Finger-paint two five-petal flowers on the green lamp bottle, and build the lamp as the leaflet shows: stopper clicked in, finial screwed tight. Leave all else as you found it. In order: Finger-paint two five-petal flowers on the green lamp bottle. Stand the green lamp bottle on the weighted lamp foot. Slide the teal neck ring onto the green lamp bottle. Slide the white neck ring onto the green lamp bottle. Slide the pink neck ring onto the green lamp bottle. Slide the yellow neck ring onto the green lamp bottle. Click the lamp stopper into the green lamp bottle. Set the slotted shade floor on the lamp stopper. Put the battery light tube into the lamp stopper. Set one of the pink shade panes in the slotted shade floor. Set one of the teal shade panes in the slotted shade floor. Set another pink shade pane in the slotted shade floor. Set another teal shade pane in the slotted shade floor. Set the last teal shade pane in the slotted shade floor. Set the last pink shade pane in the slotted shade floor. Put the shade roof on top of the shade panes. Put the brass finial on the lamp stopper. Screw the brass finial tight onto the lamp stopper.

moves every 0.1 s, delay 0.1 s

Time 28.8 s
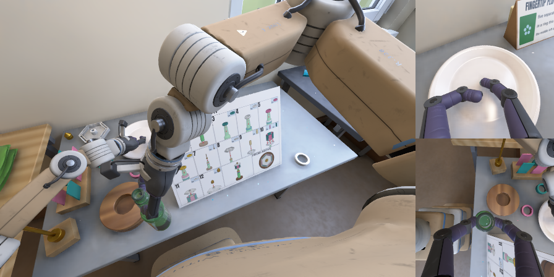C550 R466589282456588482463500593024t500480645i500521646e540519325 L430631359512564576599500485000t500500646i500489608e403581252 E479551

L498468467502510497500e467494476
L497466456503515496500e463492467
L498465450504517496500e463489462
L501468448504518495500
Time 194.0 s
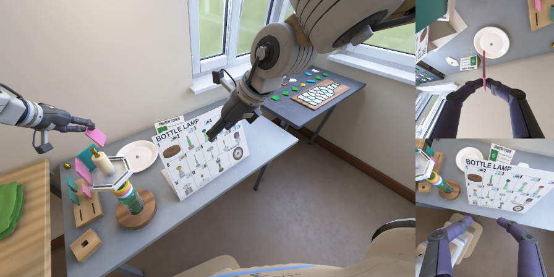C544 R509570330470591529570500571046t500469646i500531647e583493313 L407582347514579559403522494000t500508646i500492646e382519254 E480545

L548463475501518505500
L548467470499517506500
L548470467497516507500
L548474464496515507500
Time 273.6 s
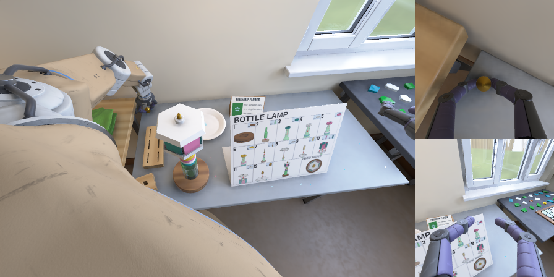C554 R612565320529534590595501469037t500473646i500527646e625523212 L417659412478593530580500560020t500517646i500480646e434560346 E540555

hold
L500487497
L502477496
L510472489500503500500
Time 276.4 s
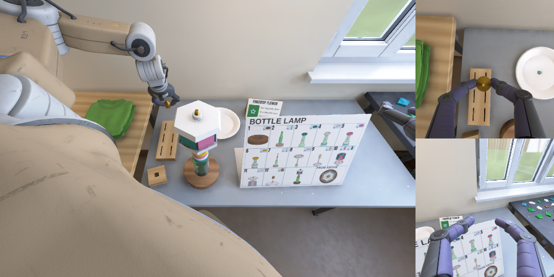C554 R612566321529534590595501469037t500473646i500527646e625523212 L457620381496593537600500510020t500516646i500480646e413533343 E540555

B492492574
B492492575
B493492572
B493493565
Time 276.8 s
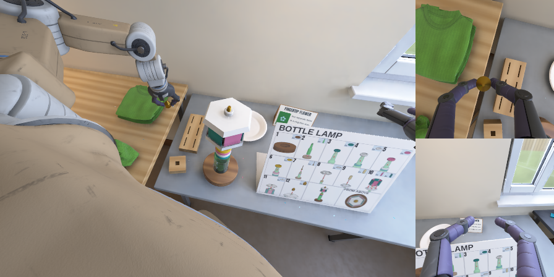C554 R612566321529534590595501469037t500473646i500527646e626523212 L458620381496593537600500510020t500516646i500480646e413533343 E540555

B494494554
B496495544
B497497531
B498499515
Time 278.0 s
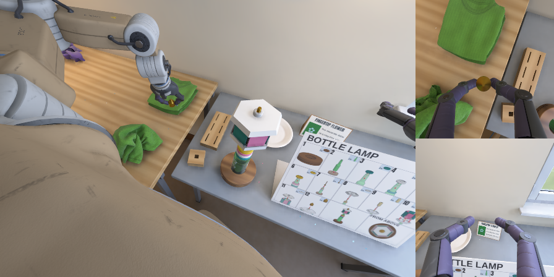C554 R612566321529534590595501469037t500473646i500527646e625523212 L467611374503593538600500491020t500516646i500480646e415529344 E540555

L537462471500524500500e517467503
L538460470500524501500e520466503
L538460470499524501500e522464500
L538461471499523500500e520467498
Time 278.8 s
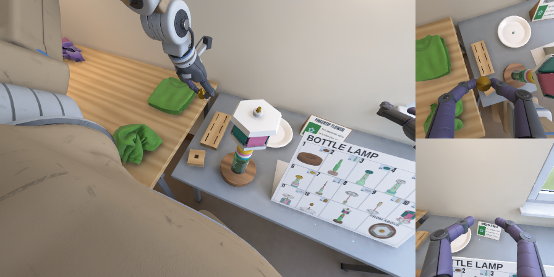C554 R612566321529534590595501469037t500473646i500527646e625523212 L498580352524593529576500435020t500516646i500480646e430504343 E540555

L540461471499513500500e530471488
L541462470499510500500e533473486
L540465470500507499500e535475483
L540469468500505499500e536478481
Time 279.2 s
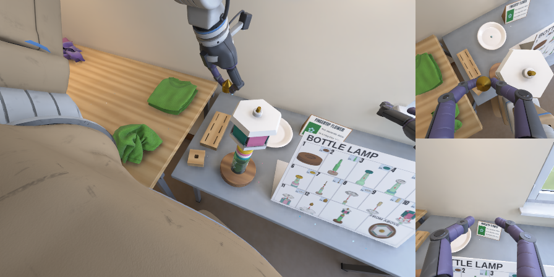C554 R612566321529534590595501469037t500473646i500527646e625523212 L516565340528593524564501423020t500516646i500480646e443490337 E540555

L539476466499504500500e538482481
L530492469e534490486
L520508475500501499500
L510516485
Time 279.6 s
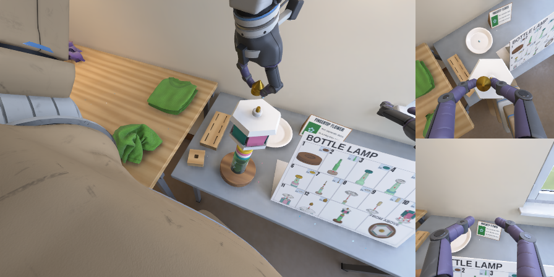C554 R612566321529534590595501469037t500473646i500527646e625523213 L530558328529593523560501420020t500516646i500480646e458482330 E540555

L503515493
L499509498
hold
hold
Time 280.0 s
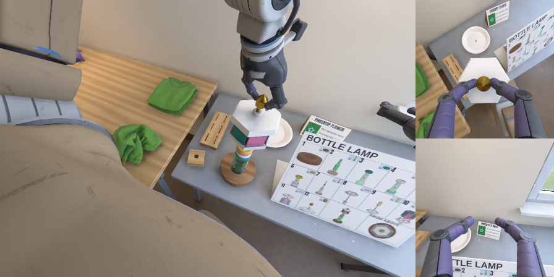C554 R612566321529534590595501469037t500473646i500527646e625523212 L532564325530593523560500420020t500516646i500480646e464484330 E540555

hold
hold
hold
L498499500
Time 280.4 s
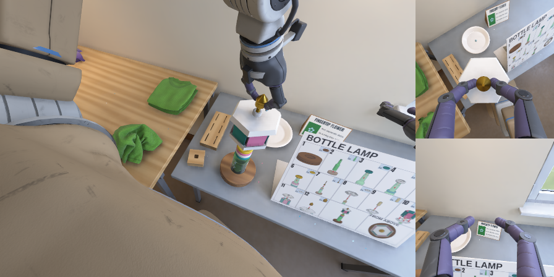C554 R612566321529534590595501469037t500473646i500527646e625523212 L532564325530593523560500420020t500516646i500480646e464484330 E540555

L498500500
L498500500
hold
hold
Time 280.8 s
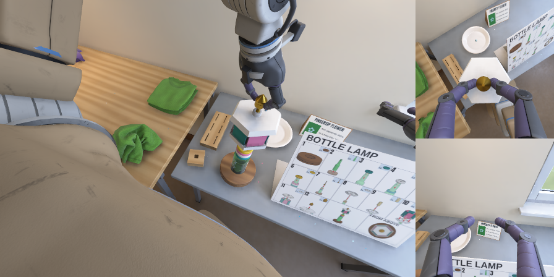C554 R612566321529534590595501469037t500473646i500527646e625523212 L532564325530593523560500420020t500516646i500480646e464484330 E540555

L499502499
L500505499
L500506499
L499505499
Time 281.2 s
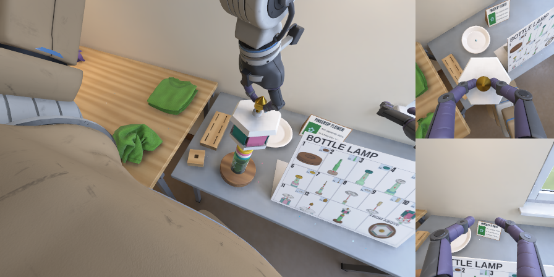C554 R612566321529534590595501469037t500473646i500527646e625523212 L532566325530593523560500420020t500516646i500480646e464485331 E540555

hold
L499500499
hold
hold
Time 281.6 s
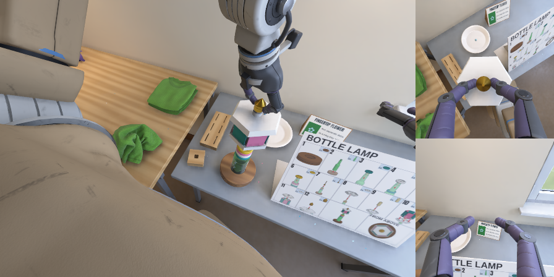C554 R612566321529534590595501469037t500473646i500527646e625523212 L532567325530593523560500420020t500516646i500480646e465486331 E540555

Lt500494498i500510497
Lt500501500i500501500
Lt500502500i500498500
Lt500504500i500496500
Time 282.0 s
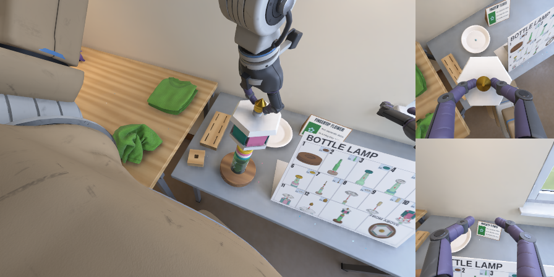C554 R612566321529534590595501469037t500473646i500527646e625523212 L532567325530593523560500420023t500518646i500479646e465486331 E540555

Lt500509500i500492500
Lt500510500i500492500
Lt500507500i500496500
hold
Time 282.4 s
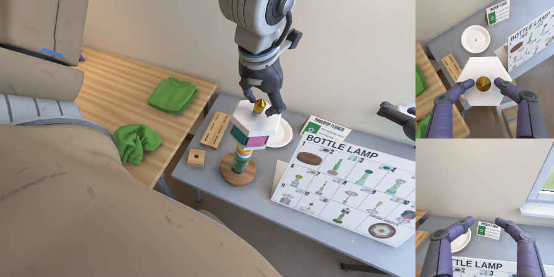C554 R612566321529534590595501469037t500473646i500527646e625523212 L532567325530593523560500420039t500527646i500472646e465486331 E540555

Li500501500
hold
hold
L498487499
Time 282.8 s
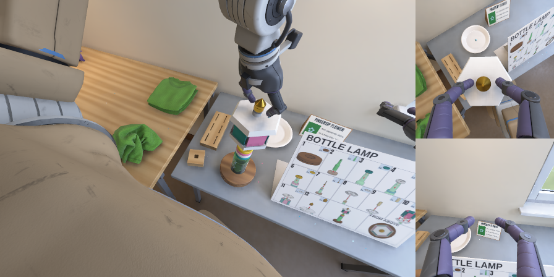C554 R612566321529534590595501469037t500473646i500527646e625523212 L532567325530593523560500420040t500528646i500472646e465486331 E540555

L498476499499499500500t500503500i500497500
L498474498496490498500
L498479498492478497500
L499484497487466495500
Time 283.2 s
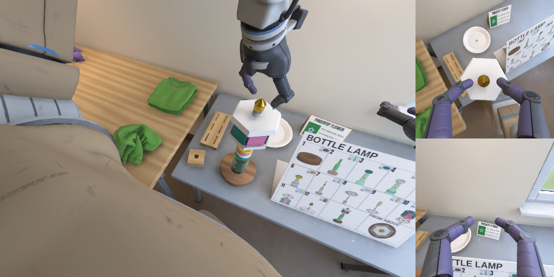C554 R612566321529534590595501469037t500473646i500527646e625523213 L532558325529593521572494431045t500531646i500470646e462482329 E540555

L499488497485457494500e502494493
L499490497484452494500e502492490
L498490497484451495500e504496494
L498491497484450495500e504495493
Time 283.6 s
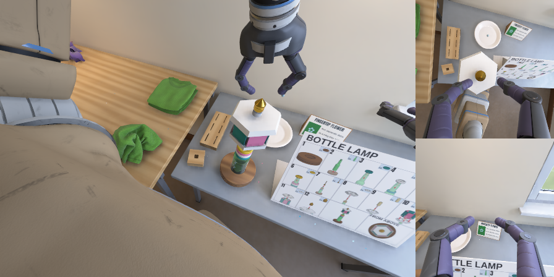C554 R612566321529534590595501469037t500473646i500527646e625523212 L532554324525595518596478484046t500531646i500469646e462480326 E540555

L499492498485449495500e504496494
L498492498486450496500e505498495
L498492498486450496500e505496494
L499492498488449497500e506496493
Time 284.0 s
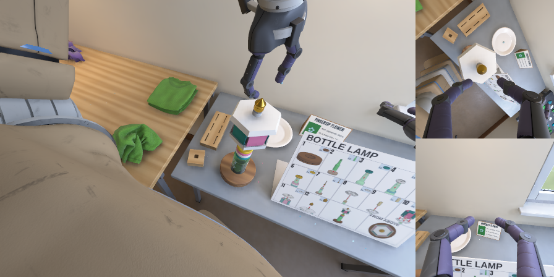C554 R612566321529534590595501469037t500473646i500527646e625523212 L531551323519597513577476559046t500531646i500469646e463478324 E540555

L499492498489449498500e507496492
L499493498489449498500e506497493
L498493498490449498500e506496493
L498492498490449498500e506496491
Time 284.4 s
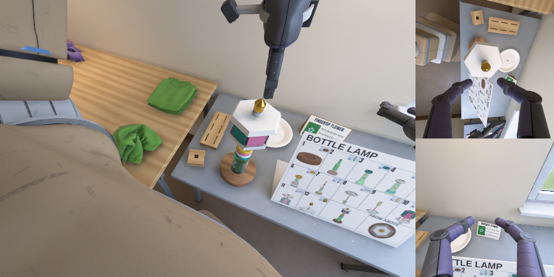C554 R612566321529534590595501469037t500473646i500527646e625523213 L531548322514599510514488598046t500531646i500469646e465476321 E540555

L499492499491448499500e507497492
L499493499492449500500e509498492
L499493500493448500500e509498491
L500494501494449500500e509498491
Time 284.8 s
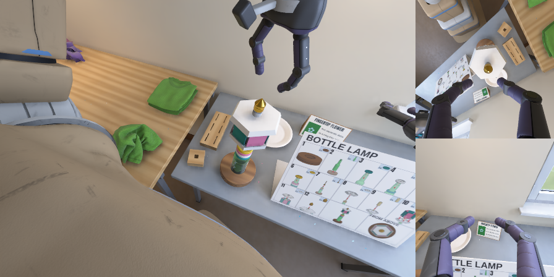C554 R612566321529534590595501469037t500473646i500527646e625523213 L531545322509599506433502574046t500531646i500469646e468474316 E540555

L500495503494449500500e510499492
L500499504495449501500e511502496
L500503504495447501500e512503498
L500505504496448501500e511503499
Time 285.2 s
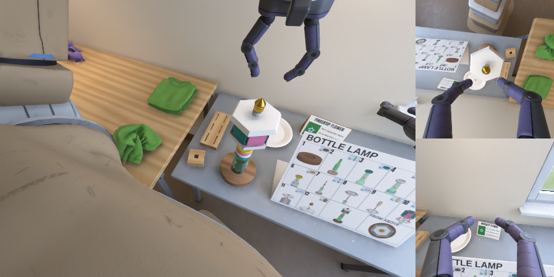C554 R612566321529534590595501469037t500473646i500527646e625523213 L532544323505600503401504516046t500531646i500469646e471474314 E540555

L500506504497449502500e511505500
L499508503498456502500e512508504
L499509502498464501500e509508506
L499514502499479501500e505506507
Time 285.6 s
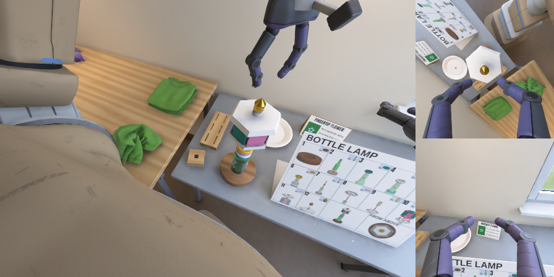C554 R612566321529534590595501469037t500473646i500527646e625523213 L532548325500600500418500443046t500531646i500469646e475477315 E540555

L499517501500493500500e503506508
L499511500
hold
hold
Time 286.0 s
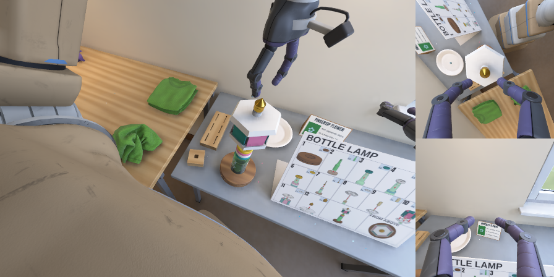C554 R612566321529534590595501469037t500473646i500527646e625523212 L532553326500600500422500438046t500531646i500469646e475478317 E540555

hold
hold
R498499500501500502500
R496501500501501506500
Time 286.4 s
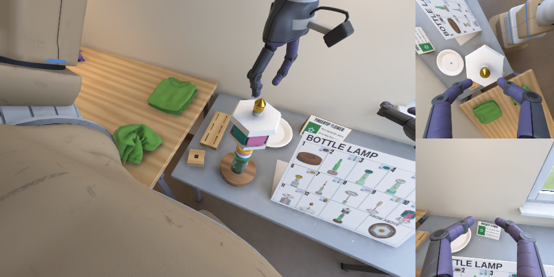C554 R612566321528534590595502469037t500473646i500527646e625523212 L532553326500600500421500438046t500531646i500469646e475478317 E540555

R494502500502502510500
R492503500503503514500e500505502
R490505500505503519500e500503500
R488506500505504523500
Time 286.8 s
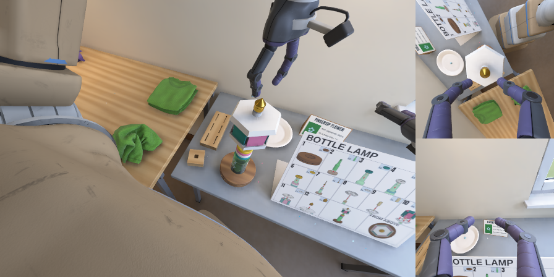C554 R609567321526535590592519466037t500473646i500527646e625525213 L532553326500600500421500438046t500531646i500469646e475478317 E540555

R487506499505505527500
R486506499506506530500e502511499
R484508500506507534500e501509501
R483508500506507538500e501510499
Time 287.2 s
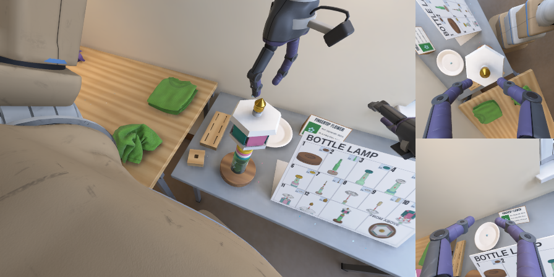C554 R603572321516537591568563462037t500473646i500527646e626529212 L532553326500600500421500438046t500531646i500469646e475478318 E540555

R481508499506508541500e502513498
R480507498505509544500e501513498
R480506498504510546500e501514498
R479505498503510549500e501515497
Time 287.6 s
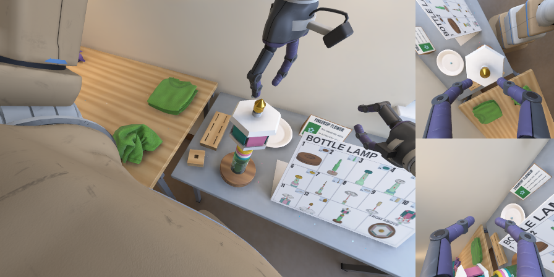C554 R596575321506538592518591462037t500473646i500527646e626533211 L532553326500600500421500438046t500531646i500469646e475478318 E540555

R479505498502510551500e500513498
R478504497501511554500e500515497
R479502496499511554500e500516496
R479501496498511556500e499516497
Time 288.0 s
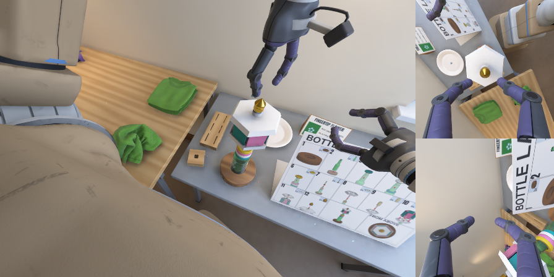C554 R585578319491535593436570467037t500473646i500527646e626540209 L532553326500600500421500438046t500531646i500469646e475478318 E540555

R480500496497511556500e499514497
R481499495495510556500e499515495
R482498495494509556500e499516494
R483497495493509555500e499514495
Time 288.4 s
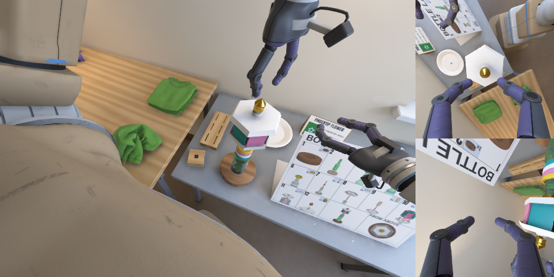C554 R578578318480530593403506477037t500473646i500527646e626545208 L532553326500600500421500438046t500531646i500469646e475478318 E540555

R485495494493508553500e498514495
R486494494492507552500e498514494
R487494494491506552500e498514494
R488494494491505549500e498513494
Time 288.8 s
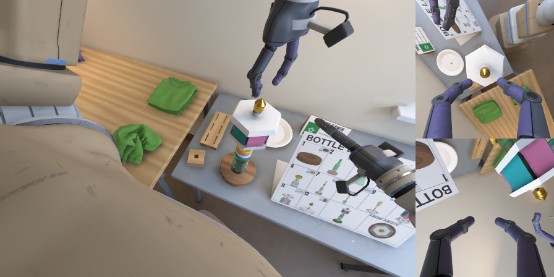C554 R572576315469520593433426494037t500473646i500527646e626552204 L532553326500600500421500438046t500531646i500469646e475478318 E540555

R490494494491504546500e497513495
R491493494491503544500e498510495
R492493494491502541500e498509495
R493494495492501537500e498509495
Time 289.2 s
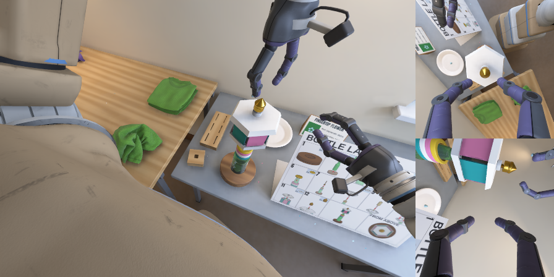C554 R568573313463511592492401509037t500473646i500527646e625556202 L532553326500600500421500438046t500531646i500469646e475478318 E540555

R494494495493501535500e498508496
R495494495493501531500
R496494496494500526500
R497495496495499523500
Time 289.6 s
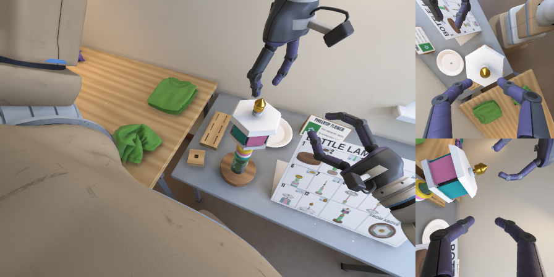C554 R566571311461504592534408519037t500473646i500527646e624559200 L532553326500600500421500438046t500531646i500469646e475478318 E540555

R497496497496499518500
R497496498497500514500
R498497498497500510500
R498498498498500506500
